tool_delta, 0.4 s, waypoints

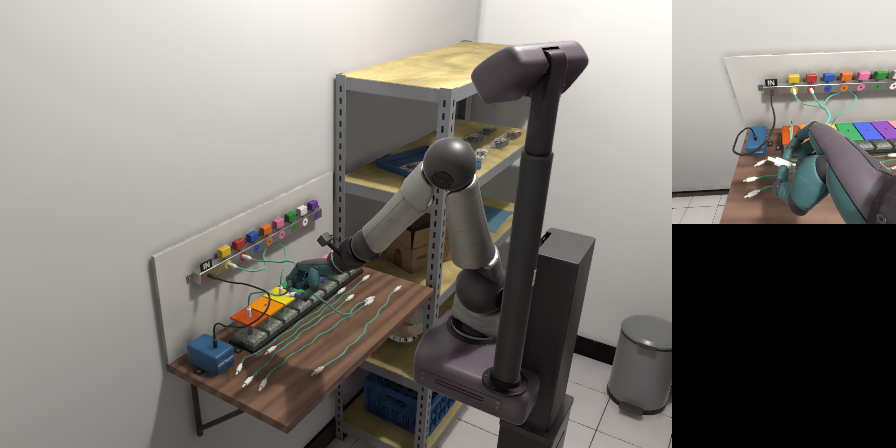R -104 774 1281, -50 79 -35, -59 -1 81, 1, tips 18 35 105, 19 56 107, 6 45 62, -11 42 56, -22 42 51. Base. Camera 1854, 0 41 91, 100 0 0

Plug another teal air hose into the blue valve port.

R566514415495510521499t500507497i501493497m500500500r500501500l500500500 B500501500
